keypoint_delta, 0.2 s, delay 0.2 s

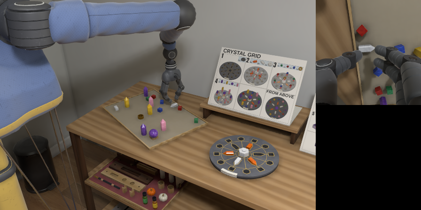R 19 910 1718, 0 100 -1, -90 0 -44, 24, tips 0 -24 177, 15 22 178, -15 22 178. Base. Camera 981, -3 48 87, 100 7 0

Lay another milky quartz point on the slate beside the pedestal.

R503500502484501522515500476t500500500i500500500m500500500
